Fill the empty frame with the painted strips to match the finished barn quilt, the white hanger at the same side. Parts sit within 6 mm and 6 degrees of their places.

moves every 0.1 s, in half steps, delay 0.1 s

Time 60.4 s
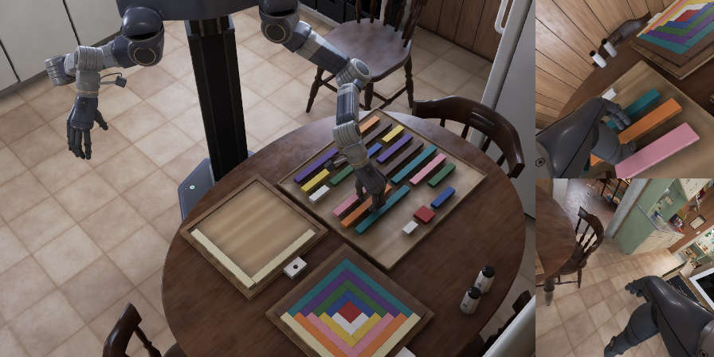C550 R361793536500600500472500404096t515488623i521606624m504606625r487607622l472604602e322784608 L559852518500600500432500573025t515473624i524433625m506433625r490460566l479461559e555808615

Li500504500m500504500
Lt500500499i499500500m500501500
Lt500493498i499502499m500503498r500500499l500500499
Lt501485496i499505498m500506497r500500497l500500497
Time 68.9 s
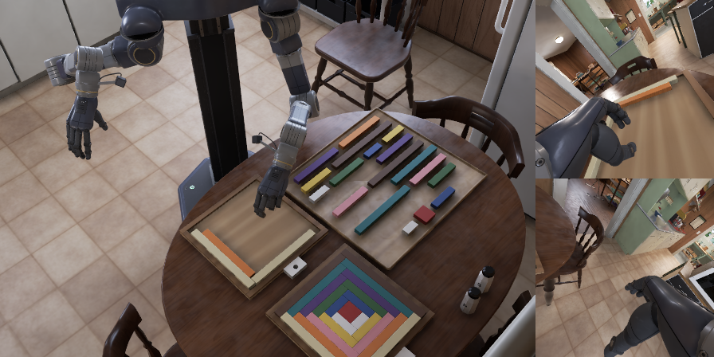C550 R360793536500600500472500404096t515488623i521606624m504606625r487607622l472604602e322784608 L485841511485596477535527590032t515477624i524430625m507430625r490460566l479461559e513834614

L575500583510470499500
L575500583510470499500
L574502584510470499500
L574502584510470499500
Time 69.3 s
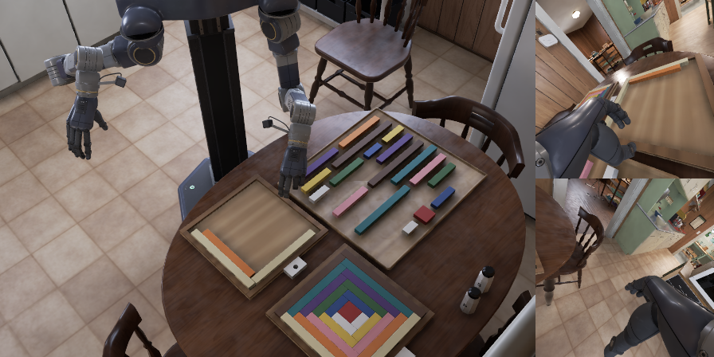C550 R360793536500600500472500404096t515488623i521606624m504606625r487607622l472604602e322784608 L501841529490597480512521597032t515477624i524430625m507430625r490460566l479461559e501838629

L575502583510470499500
L577502584508470498500
L577500584508470498500
L574500584510470499500
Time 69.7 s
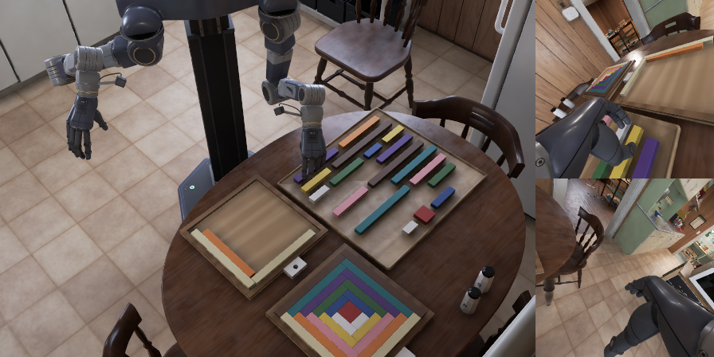C550 R360793536500600500472500404096t515488623i521606624m504606625r487607622l472604602e322784608 L518841547495599484489516598032t515477624i524430625m507430625r490460566l479461559e489837637

L575502583509470501500
L575502583509470501500
L575502583510470499500
L575500583508470498500
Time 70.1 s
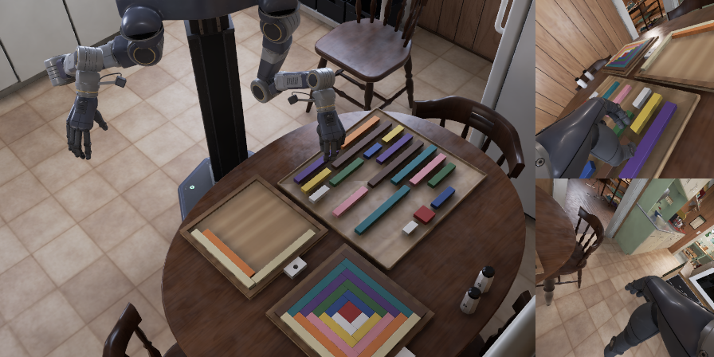C550 R360793536500600500472500404096t515488623i521606624m504606625r487607622l472604602e322784608 L534841566497599489466509594032t515477624i524430625m507430625r490460566l479461559e482836638

L575500583508470498500
L575500583509470501500
L574500580509470501500
L570504575507472500500
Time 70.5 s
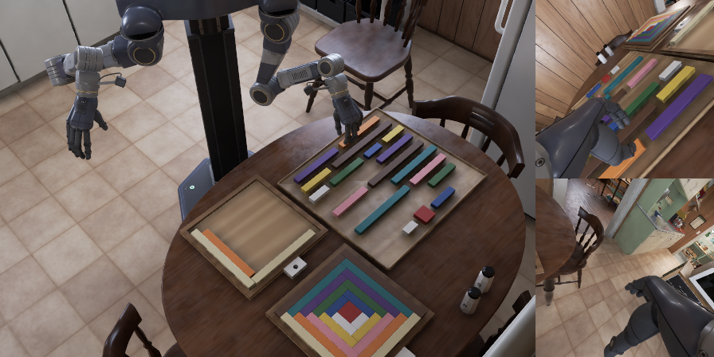C550 R360793536500600500472500404096t515488623i521606624m504606625r487607622l472604602e322784608 L550841584499600495446504584032t515477624i524430625m507430625r490460566l479461559e483836634

L561506567508474498500
L550508555506480499500
L537510541504486501500
L521514526503490499500
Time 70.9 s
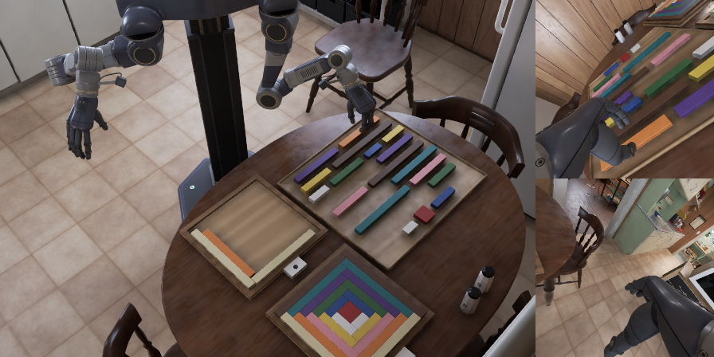C550 R360793536500600500472500404096t515488623i521606624m504606625r487607622l472604602e322784608 L561843596499600499433501575032t515477624i524430625m507430625r490460566l479461559e486837632

L511512512
hold
hold
hold
hold
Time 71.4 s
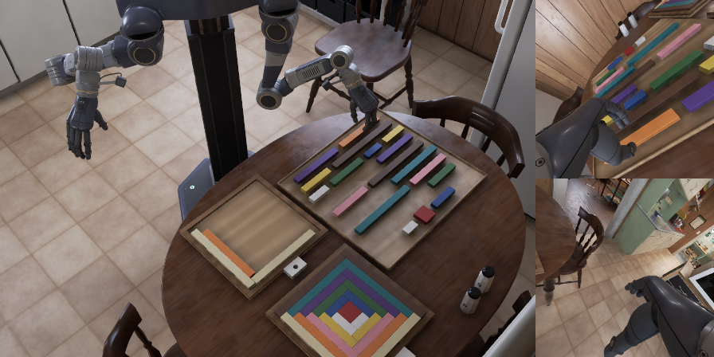C550 R360793536500600500472500404096t515488623i521606624m504606625r487607622l472604602e322784608 L562844597500600499432501573032t515477624i524430625m507430625r490460566l479461559e486837632

hold
L499502502
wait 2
L499514502502500501500
L499528502
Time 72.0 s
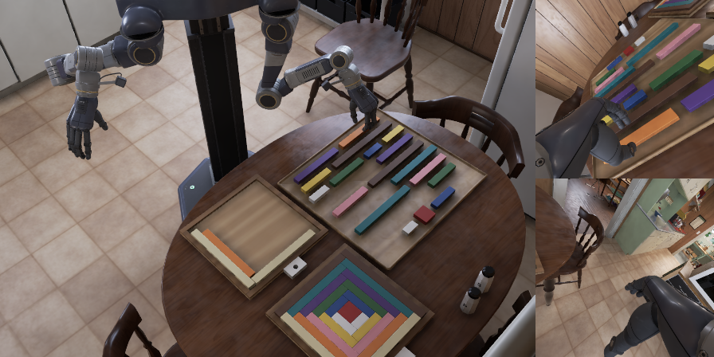C550 R360793536500600500472500404096t515488623i521606624m504606625r487607622l472604602e322784608 L562845597500600499432501573032t515477624i524430625m507430625r490460566l479461559e484837632

L499532502
L501526503t500496500i500503500m500504500
L501518503t500495500i500504500m500505500
L502512501i500504500m500505500
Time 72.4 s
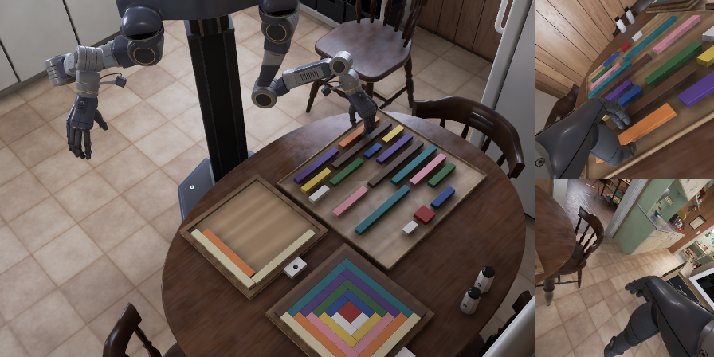C550 R360793536500600500472500404096t515488623i521606624m504606625r487607622l472604602e322784608 L562851597500600500432500573028t515475624i524432625m507432625r490460566l479461559e481836633

Lt500496500i500504500m500505500
Lt500497500i500504500
Lt501500500i500499500m500501500
Lt501493498i499502499m499503498r500500499l500500499
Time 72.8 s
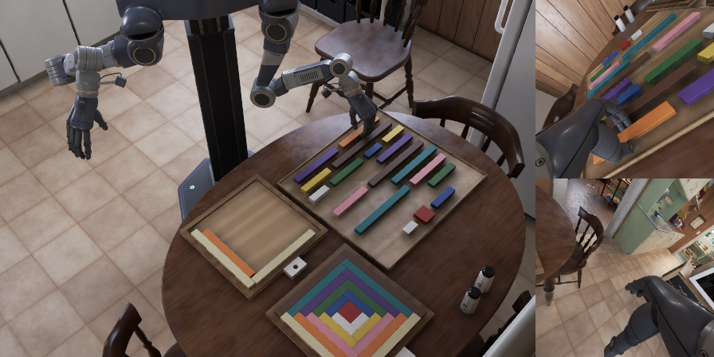C550 R360793536500600500472500404096t515488623i521606624m504606625r487607622l472604602e322784608 L562852597500600500432500573021t515472624i524436625m507436626r490460566l479461559e480836633

L501498503t501485496i499505498m499507497r500500497l500500497
L501490503t501481494i499508498m499509496
L500478500i499508498r500500497l501499497
L494462491i499509497m500510496r500500497l501499498
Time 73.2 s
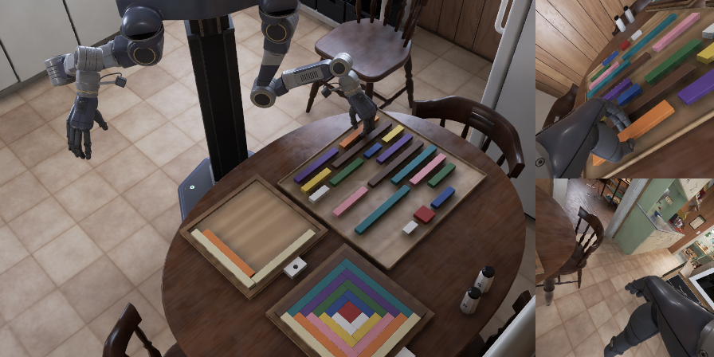C550 R360793536500600500472500404096t515488623i521606624m504606625r487607622l472604602e322784608 L562851597500600500432500573019t515470624i523436625m506436625r490460563l479461557e481836633

L485450476498500499500l501499498
L468458450495498497500r500500497l500500498
L452474428494500494500i499509498l500500498
L443488415494500494500r500499497l500500498e476494522
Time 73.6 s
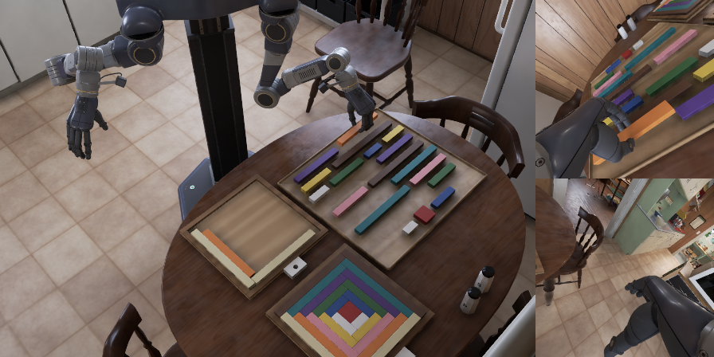C550 R361793536500600500472500404096t515488623i521606624m504606625r487607622l472604602e322784608 L557842589502600498431503573019t515470624i523436625m507437625r490460560l479460554e482836635

L441496411493500496500
L443500412493500496500l500499498
L443500412493500496500r499499499
L443500412492500495500
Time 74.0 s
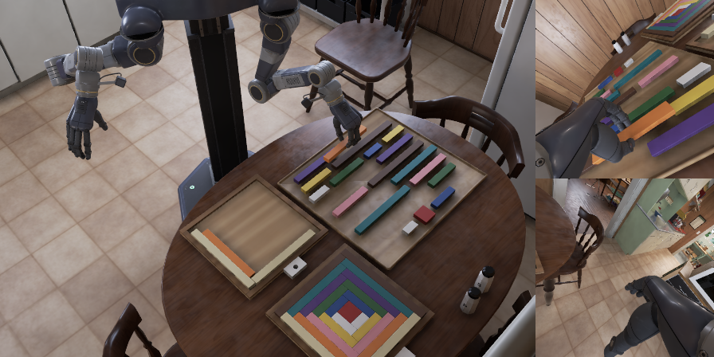C550 R360793536500600500472500404096t515488623i521606624m504606625r487607622l472604602e322784608 L544841569506600494432508573019t515470624i524436625m507437625r490459557l479459552e482836639

L443500412492500495500
L441500411493500496500r500499499
L443500412493500496500
L443500412493500496500
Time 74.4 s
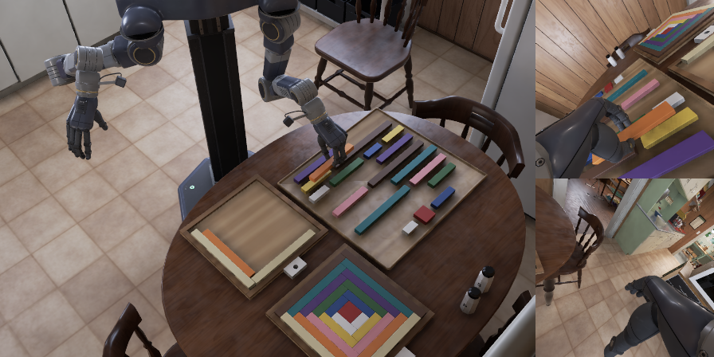C550 R360793536500600500472500404096t515488623i521606624m504606625r487607622l472604602e322784608 L531841549510599490432515572019t515470624i524436625m507437625r490458556l478458551e494838636

L443500412493500496500
L443498412492500495500
L443498412492500495500
L443498412493500496500
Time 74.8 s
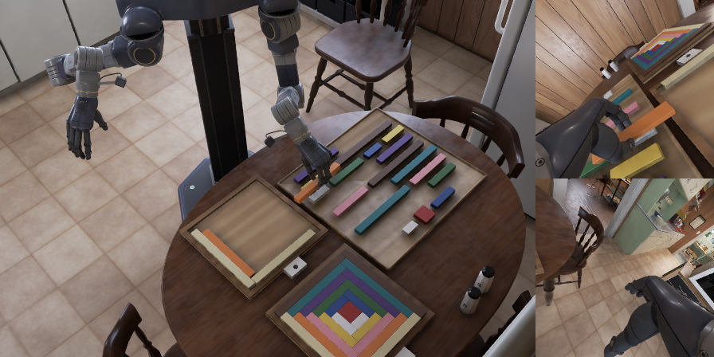C550 R360793536500600500472500404096t515488623i521606624m504606625r487607622l472604602e322784608 L519841529515598485433521571019t515470624i524436625m507437625r490458556l478458551e508836620

L443500412493500496500
L442500414493500496500e524466406
L442498414493500496500
L443498412493500496500
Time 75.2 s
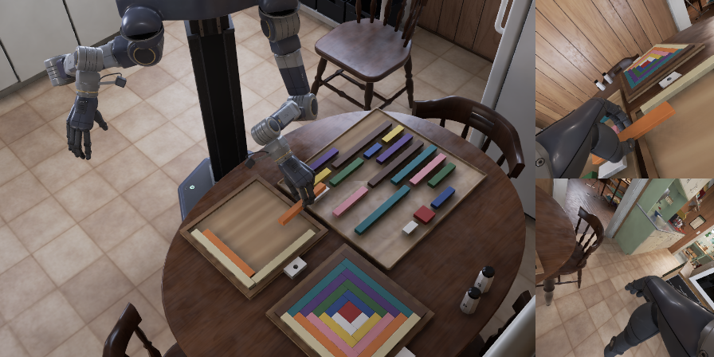C550 R360793536500600500472500404096t515488623i521606624m504606625r487607622l472604602e322784608 L506841509519596481434527570019t515470624i524436625m507437625r490458556l478458551e514829599

L442500414493502496500
L447500420493502496500
L454502429493500496500
L464508443494500498500
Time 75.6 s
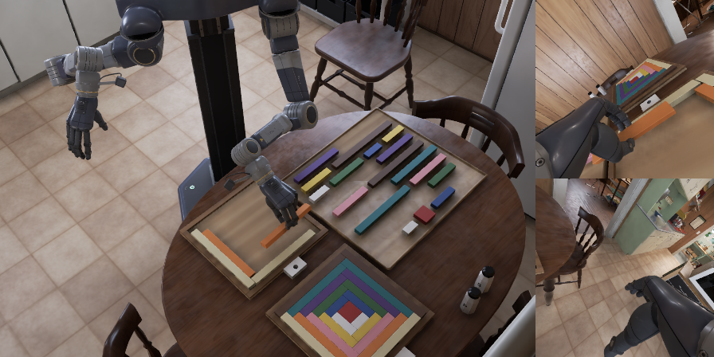C550 R360793536500600500472500404096t515488623i521606624m504606625r487607622l472604602e322784608 L494842490523594477435533569019t515470624i524436625m507437625r490458556l478458551e508820582

L473512458496500499500
L485514476
L495512489498502499500
L499506497
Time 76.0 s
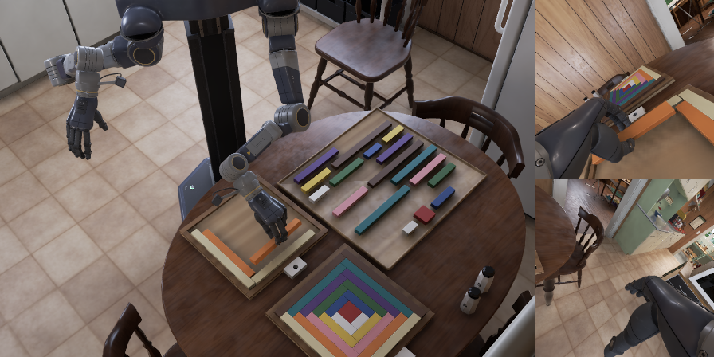C550 R360793536500600500472500404096t515488623i521606624m504606625r487607622l472604602e322784608 L488844481524594475436535568019t515470624i524436625m507437625r490458556l478458551e504816578

L501502503
hold
hold
hold
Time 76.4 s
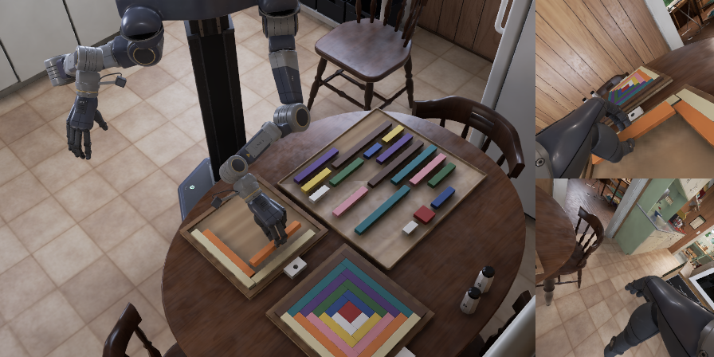C550 R360793536500600500472500404096t515488623i521606624m504606625r487607622l472604602e322784608 L488845481524593474436536568019t515470624i524436625m507437625r490458556l478458551e504817578

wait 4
L504510501
L506522499502502501500
L505522496
L503516495t500487496i499507498m499507498
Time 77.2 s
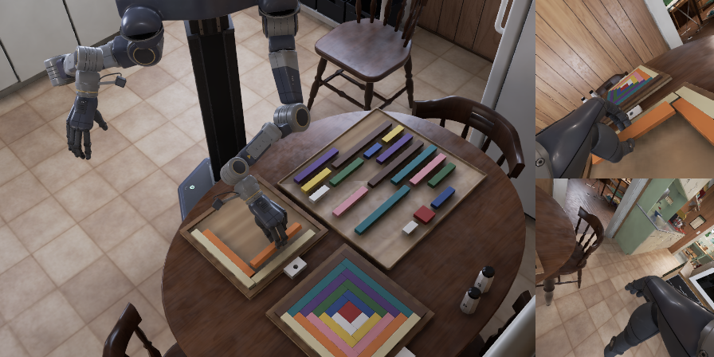C550 R360793536500600500472500404096t515488623i521606624m504606625r487607622l472604602e322784608 L489848481524594475437535569019t515470624i524436625m507437625r490458556l478458551e504817578

L501510496t500495499i500502499m500502499
L501506498t500501500i500499500m500499500
Lt500502500i500498500m500498500
Lt500503500i500497500m500497500
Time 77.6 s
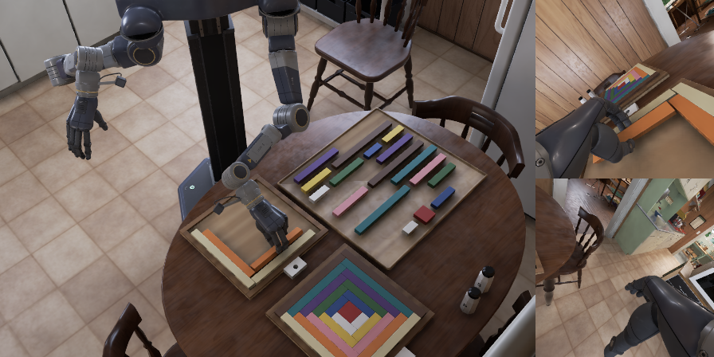C550 R360793536500600500472500404096t515488623i521606624m504606625r487607622l472604602e322784608 L489851480524594475437535569022t515472624i524435625m507435625r490458556l478458551e503817578

hold
Li500498500m500498500r500502502l500501502
L502500501m500498500r500502506l500502505
L505500496i500499500l500501504
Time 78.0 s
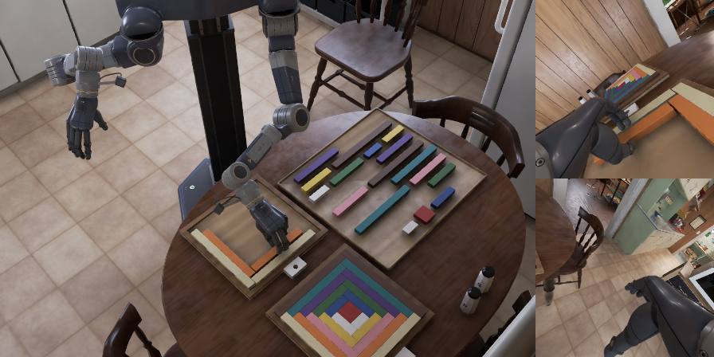C550 R360793536500600500472500404096t515488623i521606624m504606625r487607622l472604602e322784608 L489851480524594475437535569027t515474624i524432625m507432625r490459557l478459552e503817578

L510498492t500501500
L512498493r500500502l501500502
L509498494r500500502
L505498496r500500502l500500502
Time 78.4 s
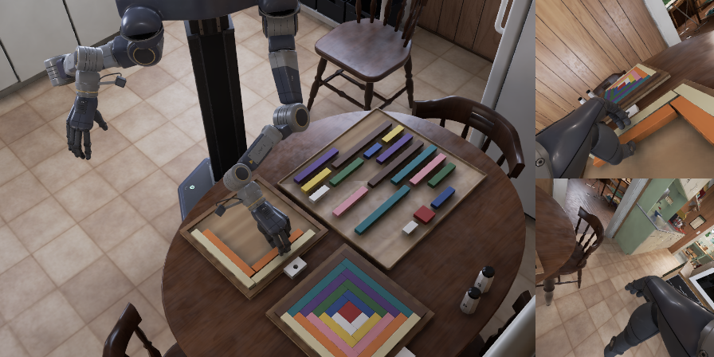C550 R360793536500600500472500404096t515488623i521606624m504606625r487607622l472604602e322784608 L491851478524594475437535569029t514475624i524432625m507431625r490460563l478460556e503816577

L503498499t501500500r500500502l500500502
L501492503r500500502
L498486506t501501500i500498500m500498500
L500474507l501501501
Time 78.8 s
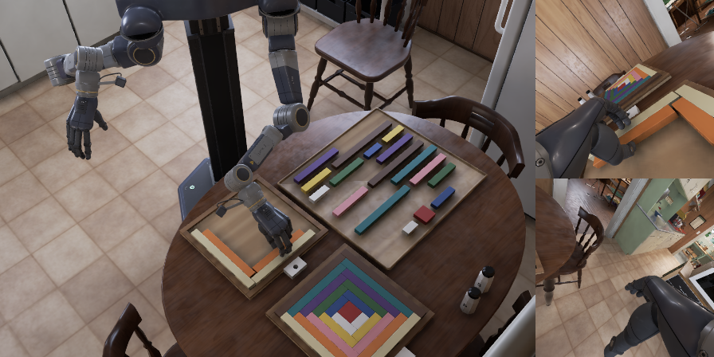C550 R360793536500600500472500404096t515488623i521606624m504606625r487607622l472604602e322784608 L491850477524594475437535569029t515476624i524432625m507431625r490460565l478460558e503816577

L508464510m500499500e514496497
L533462522501500503500
L561468535502500504500
L581480548506498506500
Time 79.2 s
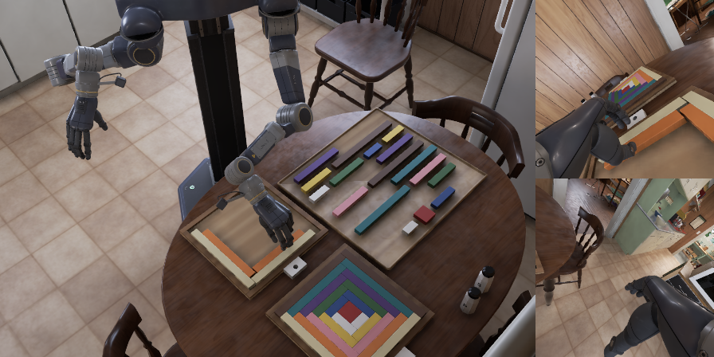C550 R360793536500600500472500404096t515488623i521606624m504606625r487607622l472604602e322784608 L495843481523594475436534569032t515476624i524430625m507430625r490460566l479461559e509818580

L591490555507498504500
L592496556507500504500
L592498556507500504500e537528560
L593500559504500505500e533524560
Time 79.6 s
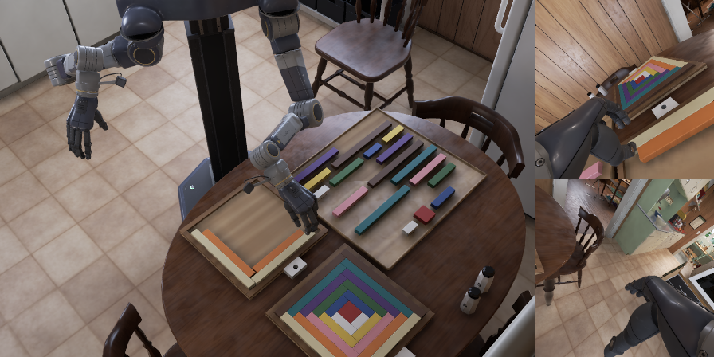C550 R360793536500600500472500404096t515488623i521606624m504606625r487607622l472604602e322784608 L514841492519596479435528570032t515476624i524430625m507430625r490460566l479461559e518825593

L593500559504500505500
L592500556507500504500
L592500556507500504500
L592500556506498506500
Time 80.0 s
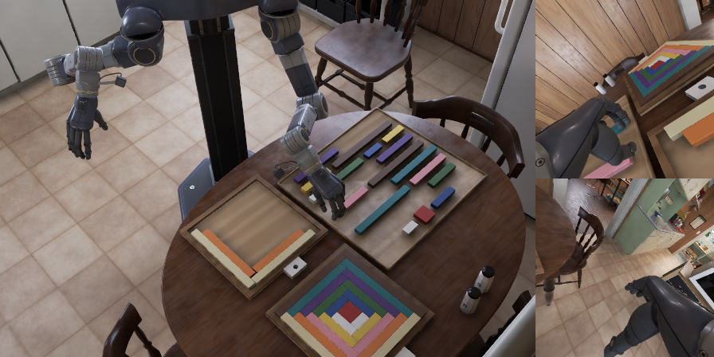C550 R360793536500600500472500404096t515488623i521606624m504606625r487607622l472604602e322784608 L534841505515597483434523572032t515476624i524430625m507430625r490460566l479461559e522829605

L594500557506498506500
L594498557507500504500
L592498556507500504500e516500530
L592500556504500505500e520498528
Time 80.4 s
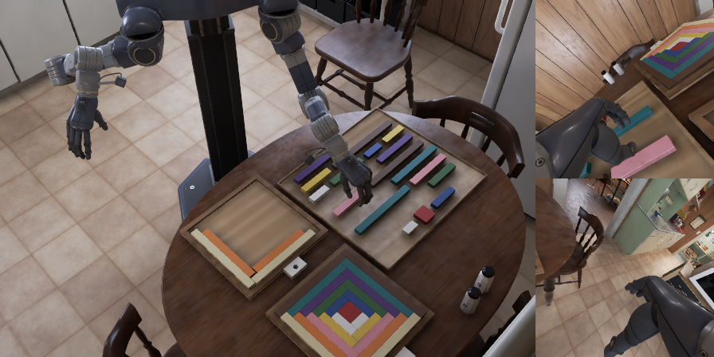C550 R360793536500600500472500404096t515488623i521606624m504606625r487607622l472604602e322784608 L554841517511599488433517572032t515476624i524430625m507430625r490460566l479461559e524831613

L592500556504500505500
L592498556507500504500
L592498556507498504500
L594500557506498506500
